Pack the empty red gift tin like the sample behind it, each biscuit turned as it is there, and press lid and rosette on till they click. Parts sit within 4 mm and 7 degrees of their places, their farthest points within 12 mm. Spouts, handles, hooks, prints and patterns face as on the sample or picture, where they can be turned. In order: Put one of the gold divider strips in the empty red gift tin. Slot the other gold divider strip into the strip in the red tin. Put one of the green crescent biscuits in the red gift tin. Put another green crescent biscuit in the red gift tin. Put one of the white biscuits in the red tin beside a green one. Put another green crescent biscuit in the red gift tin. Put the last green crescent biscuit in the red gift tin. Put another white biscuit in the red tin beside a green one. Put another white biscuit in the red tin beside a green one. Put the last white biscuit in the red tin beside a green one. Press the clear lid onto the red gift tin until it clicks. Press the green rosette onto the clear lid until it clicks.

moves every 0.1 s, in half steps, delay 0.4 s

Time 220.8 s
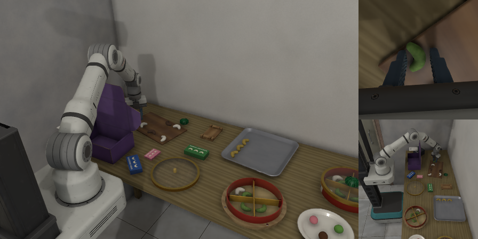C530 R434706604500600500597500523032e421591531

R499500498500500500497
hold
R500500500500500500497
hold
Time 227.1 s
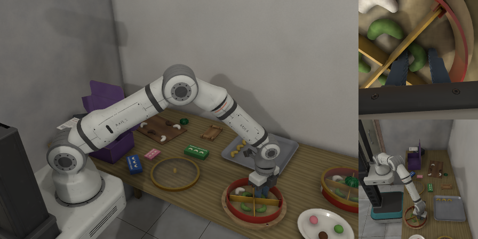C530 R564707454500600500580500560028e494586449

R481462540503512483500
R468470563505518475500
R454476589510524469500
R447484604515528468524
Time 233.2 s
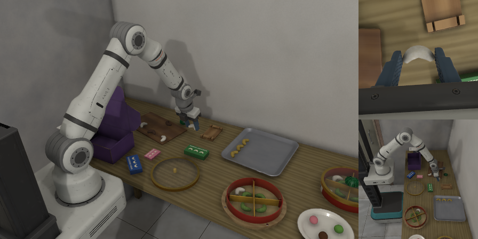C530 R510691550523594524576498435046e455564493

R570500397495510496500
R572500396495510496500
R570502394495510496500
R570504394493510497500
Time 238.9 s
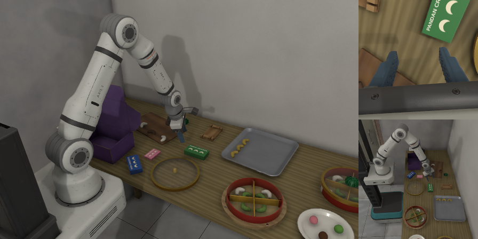C530 R490692543519596522481525405058e446557491

R410508588498524518500
R409508586491524518500
R409510584485522517500
R414510580481522518500
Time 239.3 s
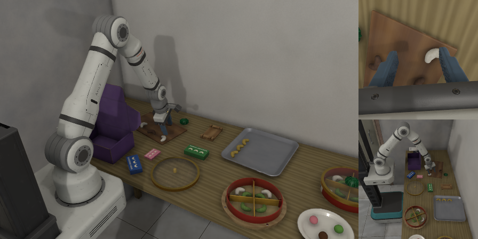C530 R472693562513596524463527411058e438560501

R421510573479520515500
R437510557481516511500
R455508540485512506500
R476504519491508504500
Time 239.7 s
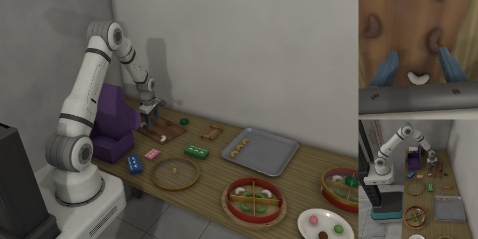C530 R453695579505599512446513417058e430568512

R492500506
hold
hold
R502514499
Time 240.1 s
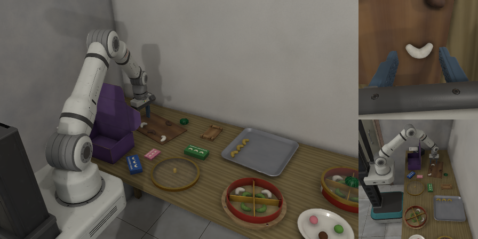C530 R443697588500600500438500422058e426576521

R503530498
R503534498
R502528499
R500522500
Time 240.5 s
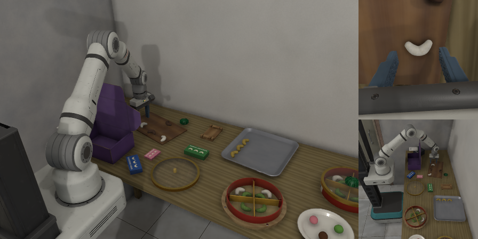C530 R443697588500600500437500422058e426576521

R500520500
R500514500
hold
hold
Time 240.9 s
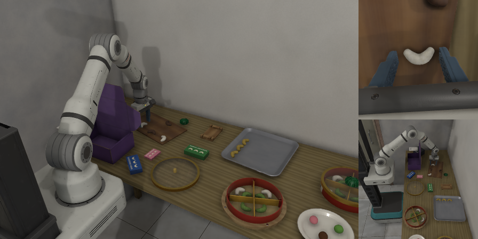C530 R444703588500600500437500422058e427579523

R500498500500500500497
R500500500500500500496
hold
R500500500500500500497
hold
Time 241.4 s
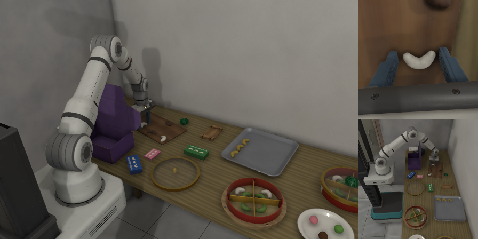C530 R444706588500600500438500422058e427581524

R500498500500500500497
hold
R499500498500500500497
hold
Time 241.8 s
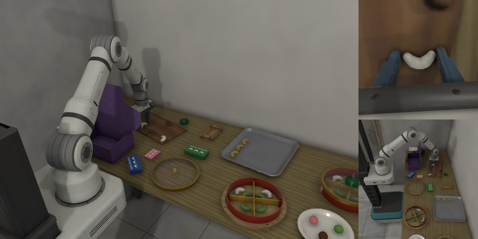C530 R444706588500600500438500422051e427581524

hold
R500500500
hold
hold
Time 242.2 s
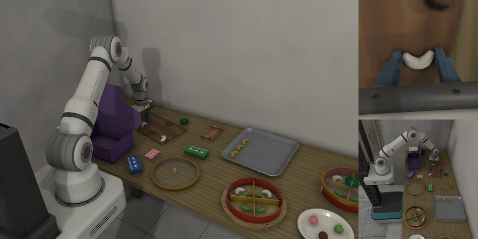C530 R444705588500600500438500422046e427581524

R502476499
R504454495502498499500
R514446485506494498500
R529456471508490497500
R553464454511486495500
R572472439514482493500
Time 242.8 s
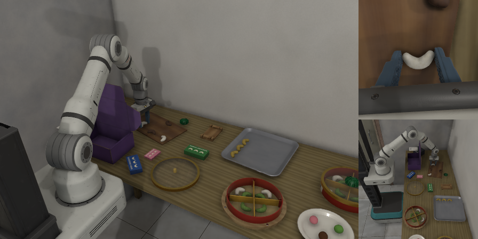C530 R444701588500600500438500422046e427578522

R576480431513480491500
R574488430510480490500
R575492422508478490500
R582492410505476487500
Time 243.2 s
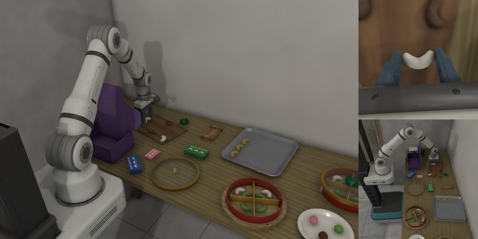C530 R452694581502600507445507417046e429571515

R585492401503476486500
R584494399499476488500
R583498398495476489500
R580500394492474491500
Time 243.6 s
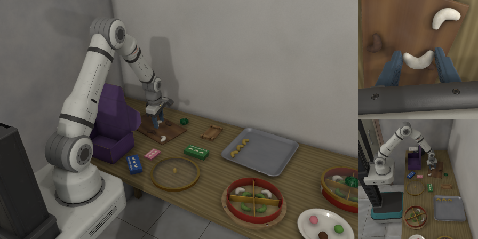C530 R470691563508598516461518410046e438561501

R578500394492474491500
R577500392492476491500
R577500392492476491500
R573500390490474492500
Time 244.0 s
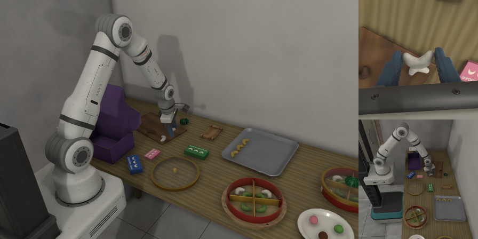C530 R487690541513598516480519404046e446556490

R571502388489474491500
R570504387487476492500
R568504386488476493500
R566504384489474495500
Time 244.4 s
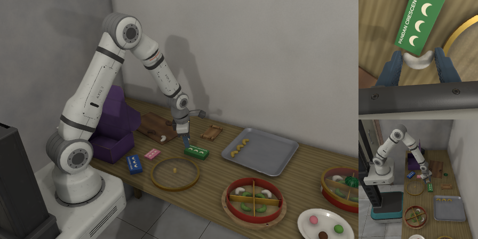C530 R501690522515598514496515401046e452555482

R564504384489474495500
R561504383488476496500
R558506383486476500500
R557506381486474505500
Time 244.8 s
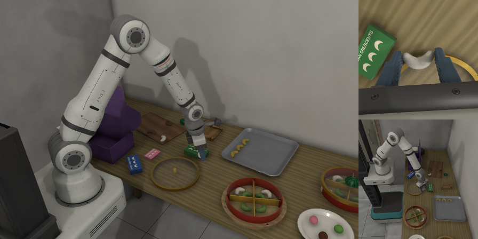C530 R515691498517598510514507401046e459555471

R556506380488474508500
R551508380489474512500
R545508385491476516500
R540510393494478516500
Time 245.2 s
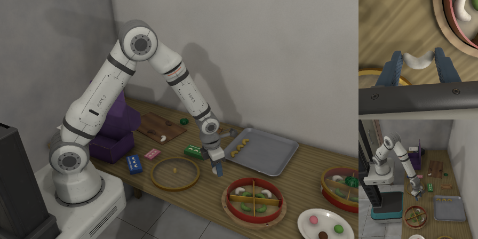C530 R529692471516599504534498406046e468557456

R532508413497482514500
R522508437498486511500
R512504468
R503502491498498501500
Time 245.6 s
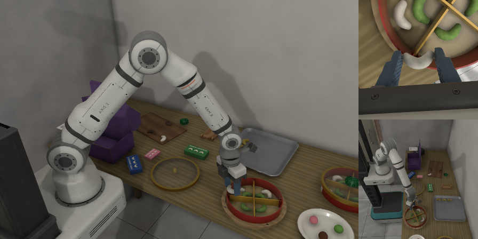C530 R538694447505600501551498414046e476563444

hold
hold
hold
hold
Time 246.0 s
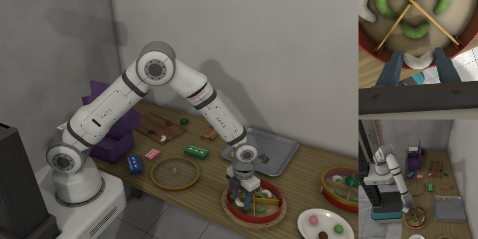C530 R541695438500600500556500417046e479567440

R501520502
R502540503
R502546503
R501538502
R500530500
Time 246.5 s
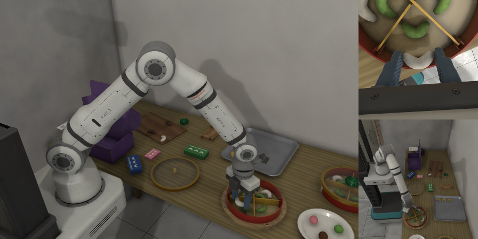C530 R541695438500600500556500417046e480567440

R502524499500500500508
hold
R500504500
hold
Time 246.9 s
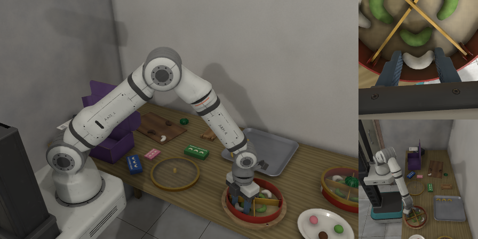C530 R541703439500600500556500417046e484571440

R500496500
R500468500
R498440501
R498430508499502496500
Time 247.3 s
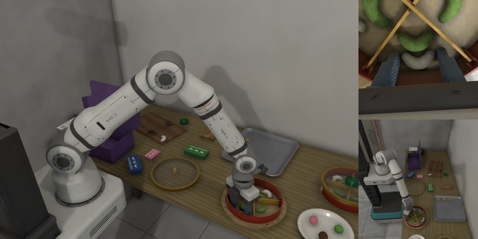C530 R542707439500600500556500417054e485573440

R500438522500506490500
R504452548502508482500
R507462570503508476500
R505474581505508475500
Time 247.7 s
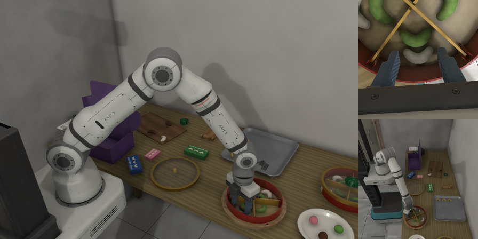C530 R541701439500600500556500417054e482570440

R504482584506510477500
R495488595510512479500
R485490612513512479504
R472492623516514484500
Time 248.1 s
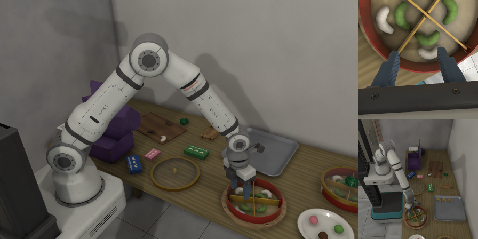C530 R542690448512599501552494415054e474561445

R463496627516514492500
R455500625516514499500
R449502624515514504500
R442502622516514509500
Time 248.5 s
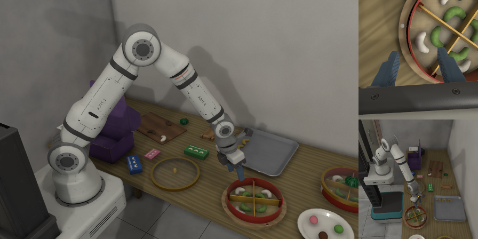C530 R541687468528596505543492410054e468557454

R435504617514514510500
R427508613514514510500
R422508609512514511500
R417510605511514512500
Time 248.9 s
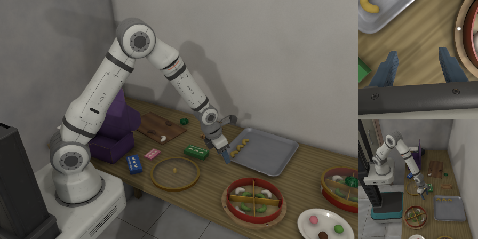C530 R531687497531594513532502405058e462556468

R412510601511514512500
R406512596507514514500
R401514589502514518500
R395516584496514522500
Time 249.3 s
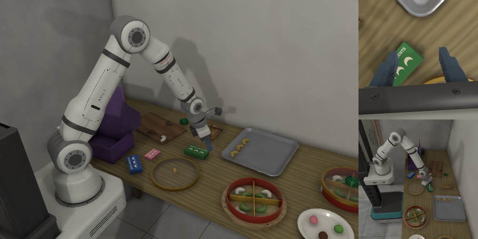C530 R516688520526595518522513403058e456556480

R390518577488514525500
R392518569483514524500
R399520557480512524500
R417518542482510517500
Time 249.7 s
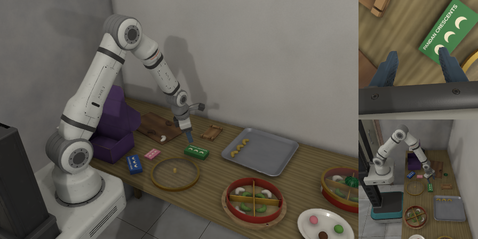C530 R499690537520596519511517402058e450557488

R440516529486508512500
R469510514
R489504505
hold
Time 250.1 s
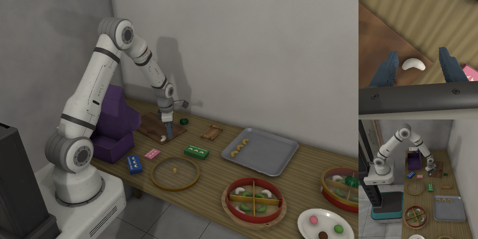C530 R475695553504600505498505400058e442563502

hold
R503514498
R505528497
R502532496
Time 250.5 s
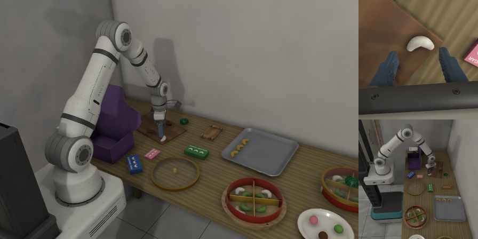C530 R469697556500600500495500400058e441565505

R502526499
R499524498
R500522500
R501514502
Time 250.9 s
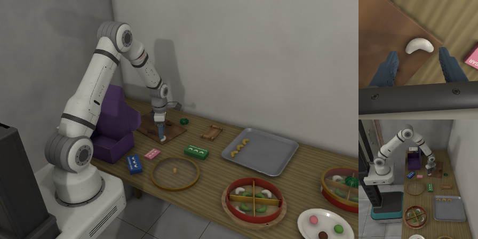C530 R469700555500600501495501400058e442567507

hold
hold
R499498498498500501497
R499500498498500501496
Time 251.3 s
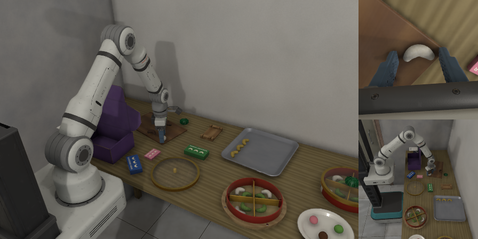C530 R469705555500600501495501400058e443570509

R500500500
R500500500500500500497
hold
R500498500500500500497
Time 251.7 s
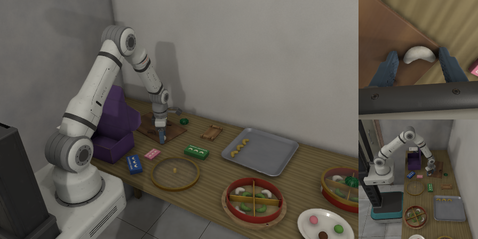C530 R469705555500600500495500400054e443570509

hold
R500500500500500500497
hold
hold
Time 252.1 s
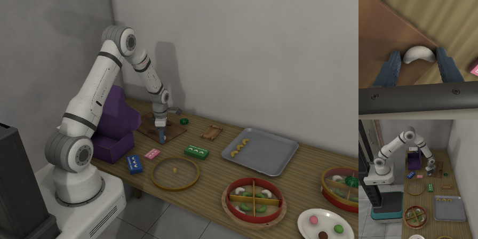C530 R469705555500600500495500400048e443570509

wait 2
R499478498
R502456496502500499500
R515448490507502495500
R530456480510508493500
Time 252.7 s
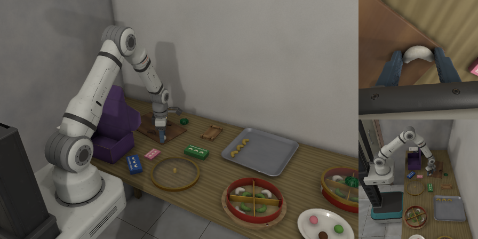C530 R469705555500600500495500400046e443570509

R552464467513512491500
R570470457517514489500
R579480449518516488500
R580486443517518486500
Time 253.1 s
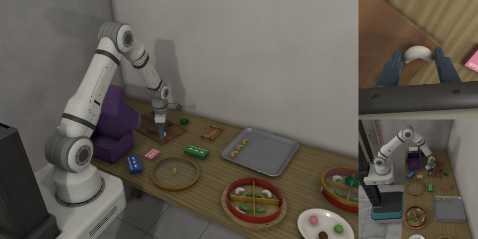C530 R470699554501600502495502400046e442565505

R585490433514518485500
R590490422511520488500
R592492415508522490500
R590496412503522491500
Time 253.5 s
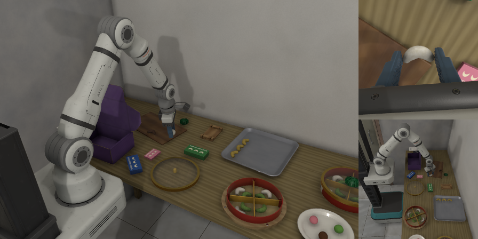C530 R485692545510598514484516402046e447558492

R586498410500520493500
R585498408499522496500
R584500404501522497500
R582500403499522496500
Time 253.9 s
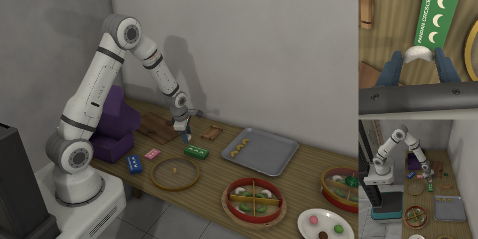C530 R502690531520596519474524407046e452556484

R581500402498522497500
R578502401498522497500
R575502398499520496500
R573502397499520496500
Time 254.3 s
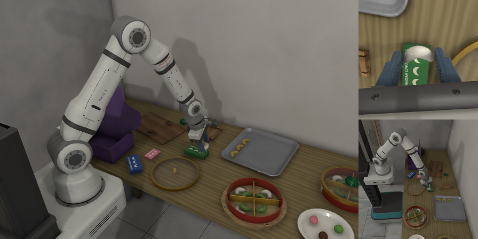C530 R519690512526595517460526412046e460557475

R572502396499522496500
R569504395499522498500
R565506393498522504500
R559506392496522512500
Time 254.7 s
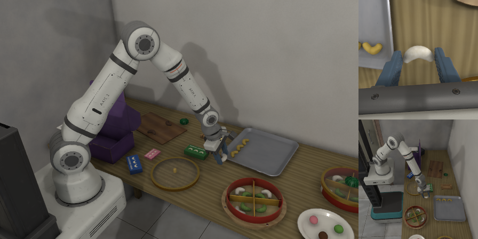C530 R537691489531594511447527420046e469560463

R555508390496520519500
R552508392497520524500
R547510395498520528500
R540510403498518533500
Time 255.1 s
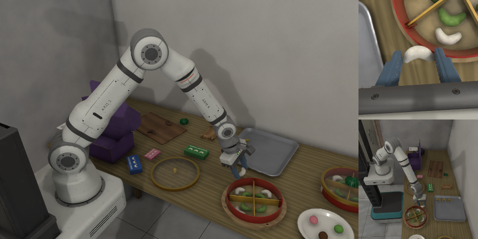C530 R550692469532595507436526428046e474563455

R529510422499514527500
R521508445499510520500
R510504472500506510500
R503500491
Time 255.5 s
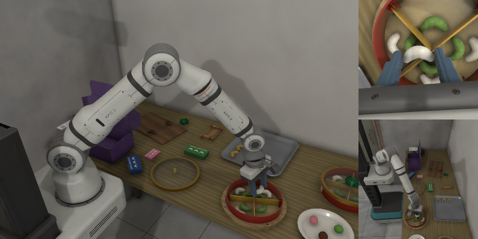C530 R561693447516599501423513438046e484571444

hold
hold
R499520496
R497538492
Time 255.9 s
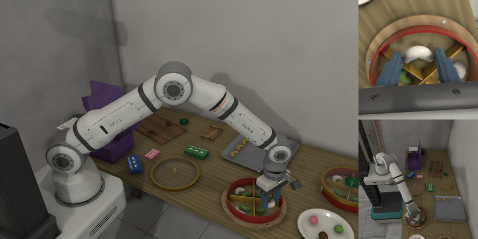C530 R565695434500600500417500444046e490581438

R497546492
R499540498500498500500
R500532500
R500524500500500500508
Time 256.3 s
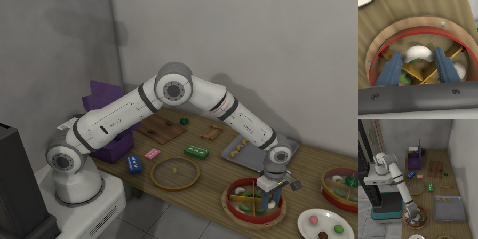C530 R565698434500600500417500444046e491583437

R500514500
hold
hold
R500494500
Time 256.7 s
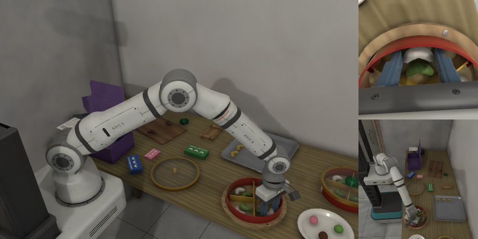C530 R565705433500600500417500444046e494587437

R500472500
R498448501
R495440503501500497500
R490446510500500493500
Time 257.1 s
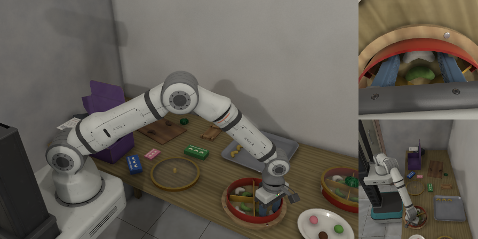C530 R565707433500600500417500444054e494587437

R476458521498500479500
R459466535499500467500
R435474554500500461500
R421482566501500463497
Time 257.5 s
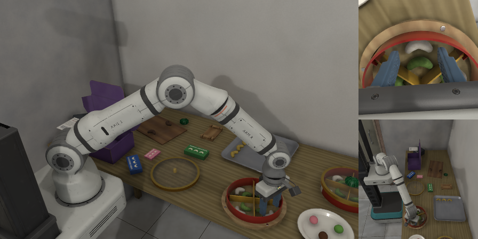C530 R565698433501600500417501444054e491581437

R411490572504500478496
R404496573505500494500
R401502572506498505500
R401504575505498511497
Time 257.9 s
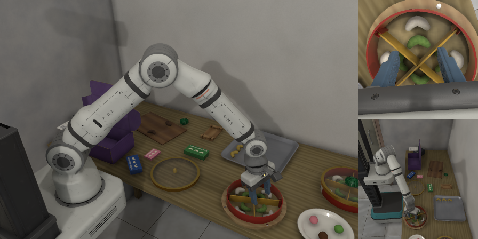C530 R554690442525597500420520444054e475562443

R401506575505500514500
R400508573503500515497
R400508573503498515500
R400510573503498515497
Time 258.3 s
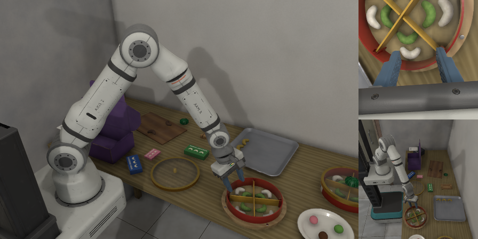C530 R537689456530595503421527444050e468556448

R400510573500500517500
R401512572497500521497
R405512570496500522500
R411514561495500521497
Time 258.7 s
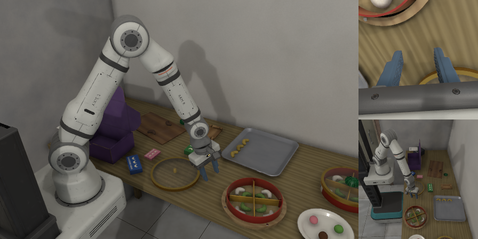C530 R514691473520598506419520444041e459551458

R429512548494500516500
R450510534496500512500
R475506520
R490504507499500503500
